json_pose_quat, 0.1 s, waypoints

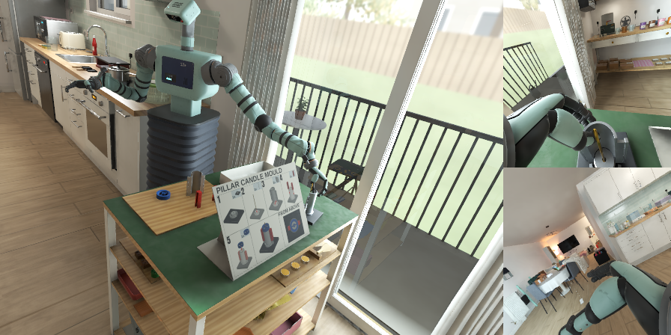R 370 -324 330, 72 66 -20, 68 -73 3, 81, tips 13 -10 103, 18 89 104, 3 90 105. L 215 834 117, 51 5 -86, 23 -97 8, 12, tips 13 -27 104, 20 -51 106, 6 -51 105. Base. Camera 1422 911 723, -87 -28 -42, -37 92 16
{"right": {"position": [0.370, -0.324, 0.330], "rotation": [0.220, -0.720, -0.290, -0.591], "gripper": 0.081, "thumb": [0.013, -0.010, 0.103], "index": [0.018, 0.089, 0.104], "middle": [0.003, 0.090, 0.105]}, "left": {"position": [0.215, 0.834, 0.117], "rotation": [0.007, 0.957, 0.121, 0.265], "gripper": 0.012, "thumb": [0.013, -0.027, 0.104], "index": [0.020, -0.051, 0.106], "middle": [0.006, -0.051, 0.105]}, "base": [0.000, 0.000, 0.000]}

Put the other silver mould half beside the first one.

{"right": {"position": [0.370, -0.325, 0.330], "rotation": [0.220, -0.719, -0.290, -0.591]}, "left": {"position": [0.215, 0.834, 0.126], "rotation": [0.008, 0.957, 0.122, 0.263], "thumb": [0.013, -0.027, 0.105], "index": [0.020, -0.050, 0.106]}}
